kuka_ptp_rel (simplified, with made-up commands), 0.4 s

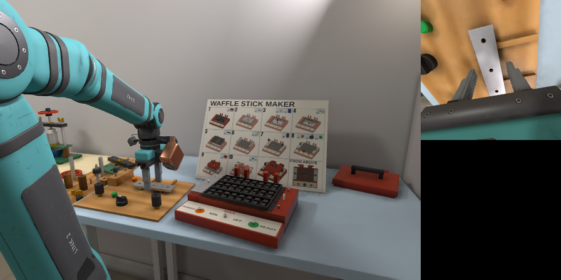R joints 0 -20 131 0 69 102, 426 1 26, 0 0 -100, 98 -20 0, 57. Camera -349 -310 368, 96 14 -24, 14 -99 -2

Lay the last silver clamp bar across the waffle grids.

PTP_REL {A1 0.10, A2 0.04, A3 -0.04, A4 0.00, A5 0.08, A6 -0.10}
GRIP(21.2)
